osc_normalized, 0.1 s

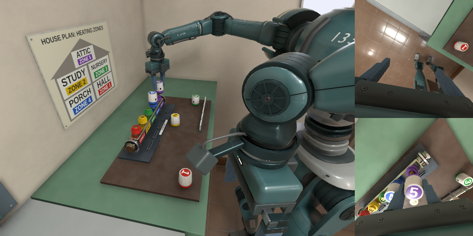R 519 -405 165, -1 1 -100, -72 -70 0, 41. L 370 270 236, 0 0 -100, 0 -100 0, 110. Base. Camera 488 437 520, -6 -84 -54, -100 7 0

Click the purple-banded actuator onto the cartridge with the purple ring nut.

[0.008, -0.005, -0.025, -0.003, 0.001, -0.002, 0.44, 0.000, 0.000, 0.000, 0.000, 0.000, 0.000, -1.00, 0.000, 0.000, 0.000]
